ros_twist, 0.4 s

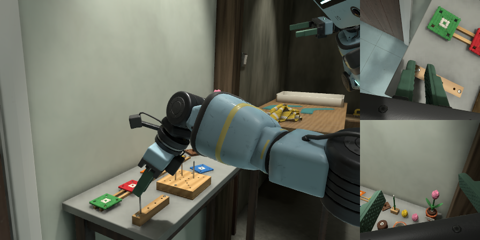R 387 -320 480, 94 29 -17, 33 -89 30, 110. L 582 477 83, 51 10 -86, 20 -98 0, 16. Camera 233 955 362, 46 -86 -21, -88 -47 1

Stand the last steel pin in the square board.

right_twist: {linear: {x: 0.000, y: 0.000, z: 0.000}, angular: {x: 0.00, y: 0.00, z: 0.00}}
right_gripper: {position: 0.110}
left_twist: {linear: {x: 0.000, y: 0.002, z: -0.035}, angular: {x: 0.01, y: 0.01, z: 0.00}}
left_gripper: {position: 0.016}
